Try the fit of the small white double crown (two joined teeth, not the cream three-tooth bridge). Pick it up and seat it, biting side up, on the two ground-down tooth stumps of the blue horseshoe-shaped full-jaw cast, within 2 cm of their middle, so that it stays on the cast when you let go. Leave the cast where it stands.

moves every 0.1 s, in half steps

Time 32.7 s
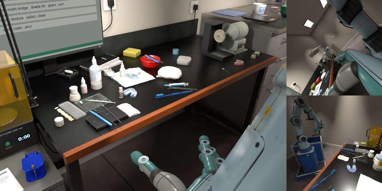C530 R514585337474506596597499526114t518487647i525624648m505625649r485625645l467623622e561502302

hold
Rm500498500
Ri497500500m500477498r500488501l500497501
Ri495500500m500448482r500451492l502474508
Ri494500499m502436454r502430465l507437495
Rm503455450r503442437l509429462
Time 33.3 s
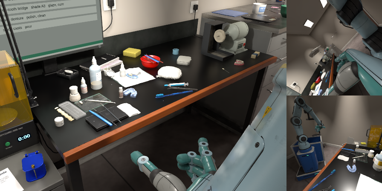C530 R514585337474506596597499526086t518487647i519621649m506561616r486561622l471573626e561502302

Ri498502499m502481465r503474445l506455446
Rl501488458
Rm500499492l500500484
Ri499500500m500500494r500500498l500501493
R495502507501502508500t500503501i500496500l501501496
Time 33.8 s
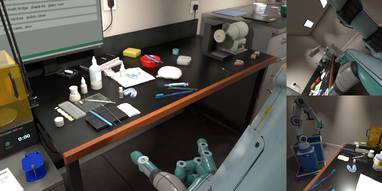C530 R514585337474506596597499526081t518487647i518620649m507552589r488548579l474546573e561502302

R488506521504506520500t500507501i500493500
R474514537507512537500t500510501i500491500
R465518553510518551500t500511500i500490500
R457522561513522561500t500510500i500490500
R453522566514524564500t500510500i500489498
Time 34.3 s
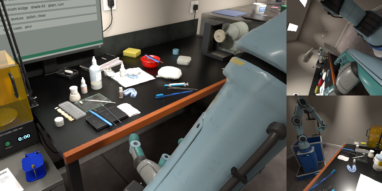C530 R509587345483495598595524517060t518501648i518606649m507552588r488548579l475546571e554503304

R453522566516524566500t500510500i500490492
R454522568518526566500t500510495i500490486
R452522568518526564500t500511488i501491483
R452522568520528561500t500510484i501491489
R452520568522528561500t500507486i501491495
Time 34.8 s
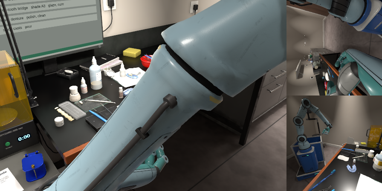C530 R499591361513478597573568505031t519520634i519587630m507552588r488548579l475546571e542507310

R452520570524530561500t501507491i501490499
R452518570524530561500t501508496i501490500
R450518570525532558500t501510498i501490500
R452516568527532558500i501495500
R450518568527534556500t501506500i501496500
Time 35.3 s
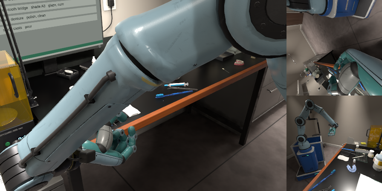C530 R491595374544474586542591506013t520531628i521574630m507551588r488548579l475546571e531512318

R452516570529534556500t501507500
R452516570528534554500t500499500i500498499
R454514572530536553500t500502498i500494497m500500499r500500498l500500498
R454514570530536553500t500499500i499499500m500500501r500500501l501500500
R454512572532538551500t501504500m500500501r500500501l500500501
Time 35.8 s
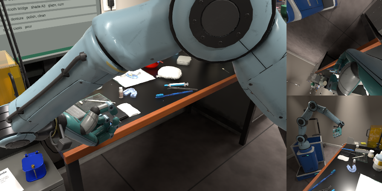C530 R481599389577483562503597523007t520536628i521571629m507551588r488548578l475546570e522518328

R454512572532538551500t500504501r500500501l500500501
R456512571534540549500t501505498i501495497m500501498r500500498l500500499
R458510571534540549500t500501500i500500499m500501500r500500499l501500500
R458510571534542549500t500501500i500499500
R458510571535542546500t500500501i500503501r500500501
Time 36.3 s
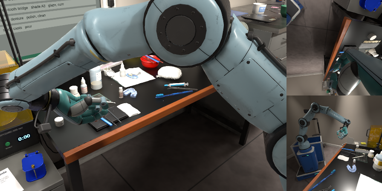C530 R472603403595504532480585548004t521540628i521571629m507552588r488548578l475546571e515524339

R460510571535542546500i500501501
R462510570535542544500
R464508570535544544500
R464508570534544542500
R464508568536546542500
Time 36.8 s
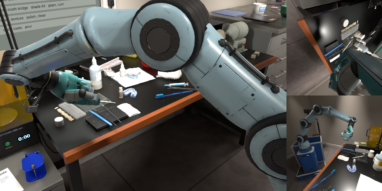C530 R465606416596528506476564573004t521540628i522572630m507552588r488548579l475546571e511531349

R466510567536546542500
R468510567536546540500
R470508567536546540500
R467508565536548540500
R469510565536548540500
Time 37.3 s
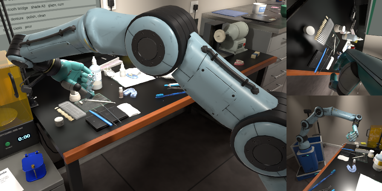C530 R456610431578560484493534594004t521540628i522572630m507552588r488548579l475546571e508537358

R471510560533546536500
R476510555530542531500
R480506544525536526500
R484506536520528521500
R490502524515518514500
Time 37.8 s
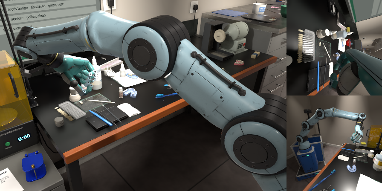C530 R450612440559577478514516598004t521540628i522572630m507552588r488548579l475546571e506543365

hold
hold
R500500500500500502500
hold
hold
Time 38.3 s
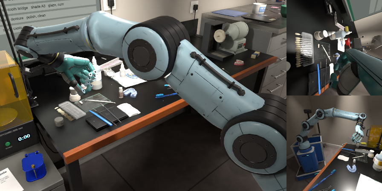C530 R449613442556580479518514597004t521540628i522572630m507552588r488548579l475546571e506543365

R500500500502502500500
R495502505505508505500
R490506512510514510500
R483510519518524519500
R480514526523532524500
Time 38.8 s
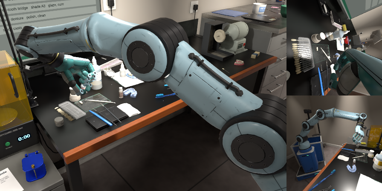C530 R447614444548585479526508596004t521540628i522572630m507552588r488548579l475546571e505544366

R477518529526538528500
R477522531526540530500
R477526529526540530500
R477528529526540530500
R475530529526540530500
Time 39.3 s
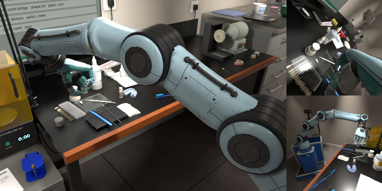C530 R441619450525596485550500586004t521540628i522572630m507552588r488548579l475546571e504548369

R475532527524540528500
R478532524521536527500
R480530522519532523500
R485524517516526519500
R488520512513520514500
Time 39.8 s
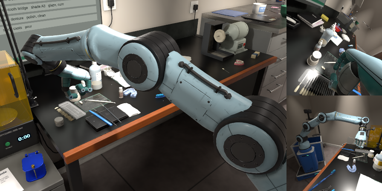C530 R436626456504600497572499570004t521540628i522572630m507552588r488548579l475546571e503553372

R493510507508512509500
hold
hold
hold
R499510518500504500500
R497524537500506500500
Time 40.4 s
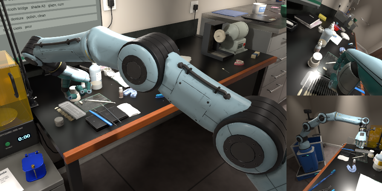C530 R434627457500600500575500566004t521540628i522572630m507552588r488548579l475546571e502554372

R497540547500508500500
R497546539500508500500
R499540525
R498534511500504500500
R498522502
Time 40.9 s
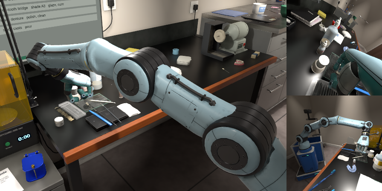C530 R434636465500600500579500562004t521540628i522572630m507552588r488548579l475546571e499564378

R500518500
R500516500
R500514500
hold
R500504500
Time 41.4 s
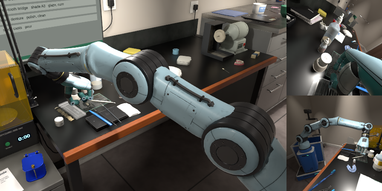C530 R434639465500600500579500561004t521540628i522572630m507552588r488548579l475546571e498565378

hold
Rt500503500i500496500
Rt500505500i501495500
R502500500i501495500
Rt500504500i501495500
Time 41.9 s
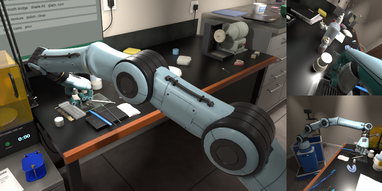C530 R434640465500600500579500561000t521544628i522567630m507552588r488548579l475546571e498566379

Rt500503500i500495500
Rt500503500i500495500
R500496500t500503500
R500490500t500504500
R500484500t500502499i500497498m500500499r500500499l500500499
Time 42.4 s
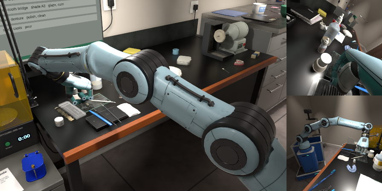C530 R434639465500600500579500561000t521548628i522563631m507552588r488548579l475546571e498565379

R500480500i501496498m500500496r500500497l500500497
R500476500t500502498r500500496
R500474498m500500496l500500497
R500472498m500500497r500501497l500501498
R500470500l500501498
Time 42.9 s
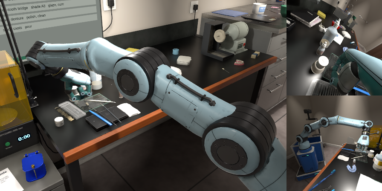C530 R434634465500600500579500561000t521548628i523561630m507552583r488548574l475547567e499564378

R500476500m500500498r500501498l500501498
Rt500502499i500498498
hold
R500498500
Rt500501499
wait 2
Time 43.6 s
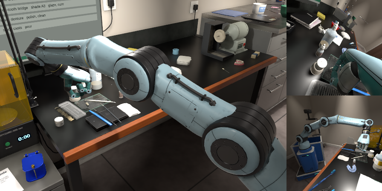C530 R434631465500600500579500561000t521547628i523562630m508552581r489549572l474548565e499563378

R513484469i500499499
R524472443t500499500i500502500m500500502r500500501l501500501
R529468427t500495500i499507500m500499504r500500502l501499503
R525482438t500492500i499510500m500500506r500499506l500499505
R517496460i499509500m500499504
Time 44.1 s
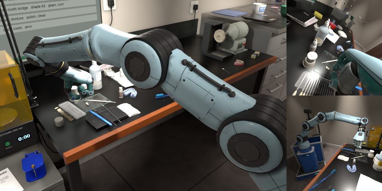C530 R438627455500600500579500562000t520543628i522568629m508552585r489548575l475547568e504551371

Rm500500503r500500502l500500502
Rr500500501l501500501
hold
hold
R504510524
R510524545500502500500
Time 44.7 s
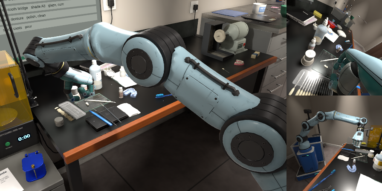C530 R439627453500600500579500561005t520539628i522573630m508552588r489548578l475547571e505549370

R515540556500504500500
R514548550500506500500
R508542533
R503534516
R501524504t500501500
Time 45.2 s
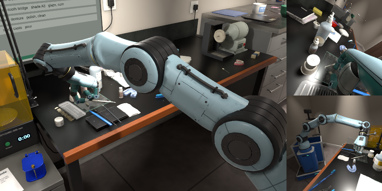C530 R441636462500600499581500559005t520539628i522573630m508552588r489548578l475547571e503557376

R502518500
R502514500
R500512500
R500508500
R500506500
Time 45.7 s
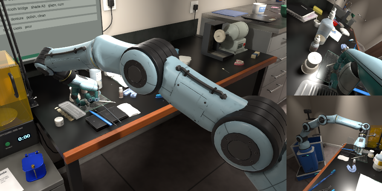C530 R441639462500600500581500559005t521540628i522573630m508552588r489548578l475547571e503558377

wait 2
Rt500502500i500498500
Rt500504500i500497500
Ri500497500
Rt500503500i500496500
Rt500502500
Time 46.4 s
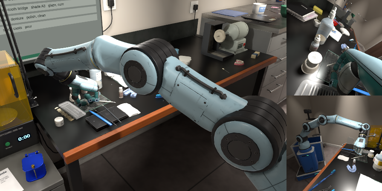C530 R441640462500600500581500559000t521543628i522571630m508552588r489548578l475547571e503558377

Rt500503500i500496500
Rt500503500i501496500
Rt500503500i501496500
Rt500500499i500500499
Rt500502498i500498498m500500497r499501497l500500498
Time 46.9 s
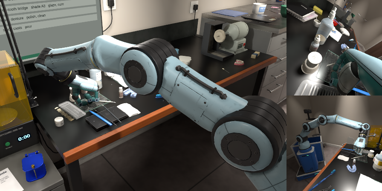C530 R441639462500600500581500559000t520546628i522567630m508552588r489548578l475547571e503558377

R500498500m500500496r500500496l500500497
R500492500t501502499
R500486500m500500496r500500497l500500497
R500480500r500501497l500501497
R500476500
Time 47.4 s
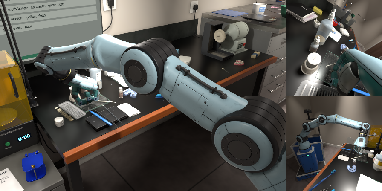C530 R441638462500600500581500559000t521546627i522566629m508552582r488548573l475547566e503557376

R500472500
R500470500
R500470500
R500476500
hold
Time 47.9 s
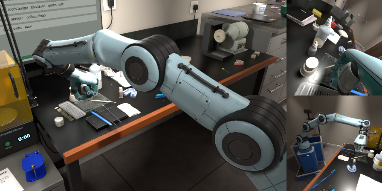C530 R441632462500600500581500559000t521546627i522566629m508552582r489549572l474548565e504556376

hold
hold
R509494504500488500500
R518488509500474500500
R532482516500456500500
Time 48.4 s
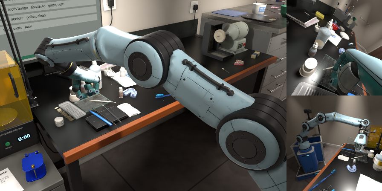C530 R442630464500600500575500566000t521546627i522566629m508552582r489549572l474548565e506553375

R541478521500444500500
R550478525500438500500
R551478525500434502500
R556480528502434502500m500500499
R558484528502434502500i500498499r499501499
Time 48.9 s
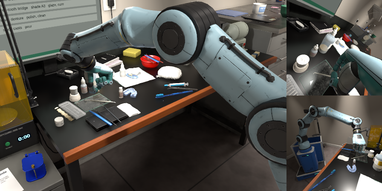C530 R452627469501600499541500591000t521546627i522566629m508552581r489549572l474548565e521537371

R561484531502434502500i500497499m500501498l500500499
R561488531500434502500r500501498
R561488533500434502500
R561492533500434502500
R561492533500436502500
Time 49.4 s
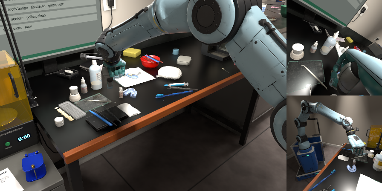C530 R466624476501600500488501599000t521545628i522566630m508553580r488550570l474548564e537527369

R559494532500438502500
R557494530500442502500
R552498529500446502500
R548498530500450502500
R548500528500450502500
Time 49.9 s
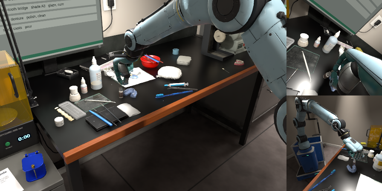C530 R477624482501600500449501586000t521545628i522566630m508553580r488550570l474548564e548523373

R546500528500450500500
R548502528500446500500
R550504529500442502500
R553504531498436502500
R553504531499434504500
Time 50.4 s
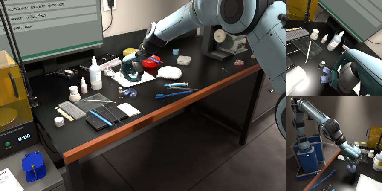C530 R488624489501600500418501557000t521545628i522566630m508553580r488550570l474548564e555526381

R548506528498436502500
R543506524498442502500
R534506520498450500500
R527506515498460500500
R518504509498474500500
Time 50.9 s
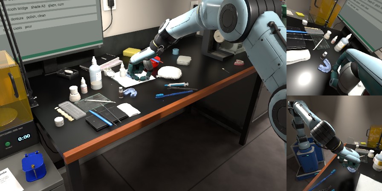C530 R495625493500600501402500522000t521545628i522566630m508553580r489550570l474548564e559533392

hold
Ri500498500l501501499
R502500502500498500500t500502499i500499500r499500501l501500500
Rm500500501
Rt500503499i500498499l500500501
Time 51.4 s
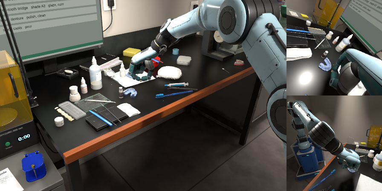C530 R497626494500600500402500518000t521546628i522566630m508553580r488549571l475548564e559535394

Rr500500501
R490506490
R473514475
R460526463
R458538459
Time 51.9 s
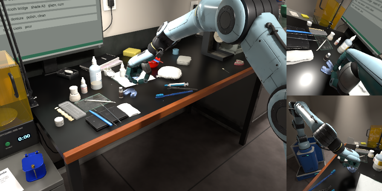C530 R492629490500600500402500518000t521546628i522566630m508553580r488549572l474548565e558534392

R467542467
R480534481
R494526491
R500518498
R500514498
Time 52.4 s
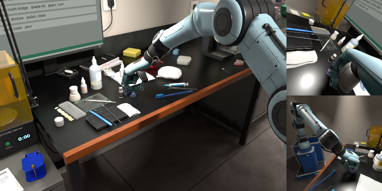C530 R489635486500600500402500518000t521546628i522566630m508553580r488549572l474548565e555535391

R500510498
R498506498
hold
R498502502
hold
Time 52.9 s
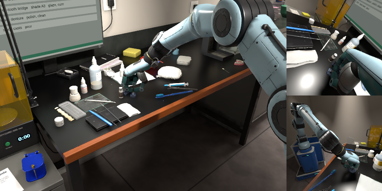C530 R489636486500600500402500518000t521546628i522566630m508553580r488549572l474548565e555536392

hold
R502500502
hold
R504500501
R502500498
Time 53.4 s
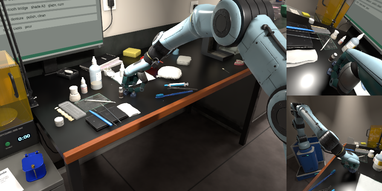C530 R489637486500600500402500518000t521546628i522566630m508553580r488549572l474548565e555536392

hold
hold
R498502498
R498504500
R498506500
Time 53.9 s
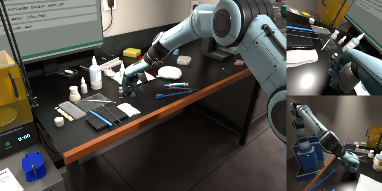C530 R489637486500600500402500518000t521546628i522566630m508553580r488549572l474548565e555536392

hold
hold
hold
R500500500
R500498500t500502499i500498499
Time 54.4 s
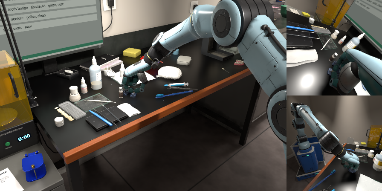C530 R489637486500600500402500518000t521546628i522566630m508553580r488549572l474548565e555536392

Rt500501500i500499500
Rt500499500i500501500
R500498500
Rt500498500i500501500
Rt500496500i499504500m500500502r500500502l500500502
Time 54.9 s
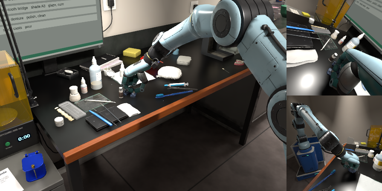C530 R489637486500600500402500518000t521544628i522567630m508553580r488549572l474548565e555536392

Rt500495500i499505500r500498504
Rm500500503r500498504
Rr500499504l500500502
Rm499500503
Rr500500502l500500502
R502498500m500500503
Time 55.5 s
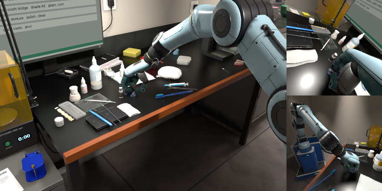C530 R489637486500600500402500518005t521540628i521572630m507552585r488548578l474548569e555536392

R502496500r500500501
R500490500m500500502l501499501
R500486500m500500502
R500478500
R502472498m500500501l501499501
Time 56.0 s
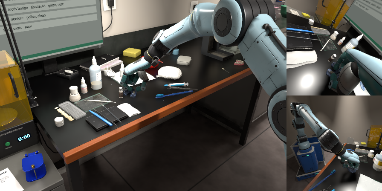C530 R489634486500600500402500518005t521540628i521572630m508552588r488548579l474547570e555535391

R503460495507500505500
R508450490516500509500
R517436481530500517500
R529430468541500523500
R541430458548500526500
